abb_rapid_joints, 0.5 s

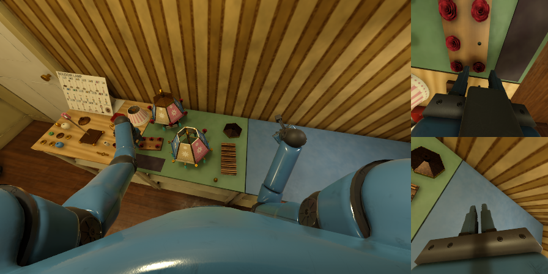R joints 28 0 128 0 -85 123, 489 -432 275, 60 -32 -74, 29 -77 57, 13. L joints 22 36 47 0 -83 -126, 597 420 70, 0 0 -100, -97 26 0, 46. Torso joints 732. Base. Camera 99 -5 884, 54 -3 -84, -6 -100 0
T_ROB_R: MoveAbsJ [27.8,0.1,127.7,-0.1,-85.2,123.5], vmax, fine, tool0;
T_ROB_R: g_MoveTo 12.9;
T_ROB_L: MoveAbsJ [21.5,36.5,46.9,-0.2,-83.5,-126.4], vmax, fine, tool0;
T_ROB_L: g_MoveTo 46.2;
Set_torso [732.4];
Set_base [0.0,0.0,0.0];

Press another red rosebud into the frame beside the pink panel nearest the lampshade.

T_ROB_L: MoveAbsJ [21.5,38.5,38.4,0.0,-76.5,-126.4], vmax, fine, tool0;
Set_base [0.0,0.1,0.0];
